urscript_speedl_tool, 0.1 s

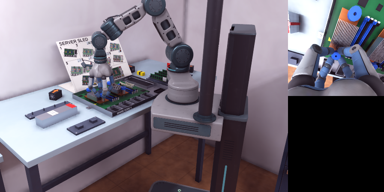R -202 520 1257, 0 100 0, 93 0 37, 21, tips 0 -20 157, 20 0 157, 0 21 158, -20 0 157. Base. Camera 584, 0 39 92, 100 0 0

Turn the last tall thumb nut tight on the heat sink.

speedl(in_tool([0.000, 0.000, 0.000, 0.00, 0.00, 0.00]), a=5)
rq_move(242)
set_thumb([0.000, -0.097, 0.034])
set_index([0.158, 0.000, 0.073])
set_middle([0.000, 0.160, 0.073])
set_ring([-0.151, 0.000, 0.068])
set_base([0.000, 0.000, 0.00])
